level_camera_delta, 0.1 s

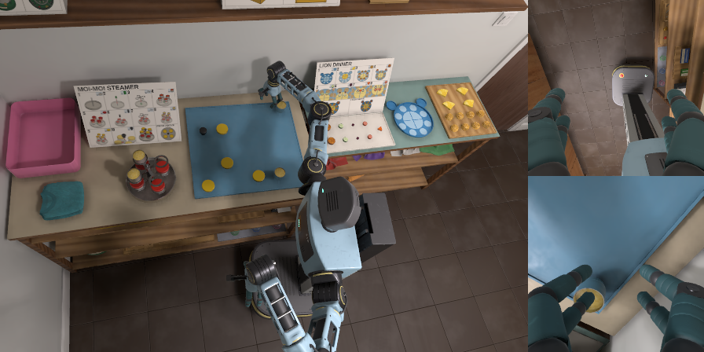R 237 1511 1162, 0 100 0, -73 0 69, 53, tips 19 -35 131, 19 35 131, -19 34 131, -19 -35 131. L 136 1259 212, 0 100 0, -7 0 100, 112, tips 19 66 131, 19 -66 131, -19 -66 131, -19 66 131. Base. Camera 1607, 12 89 43, 99 -14 0

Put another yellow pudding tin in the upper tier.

R500500500500500500501t500500500i500500500m500500500r500499500 L501500500 B465500486
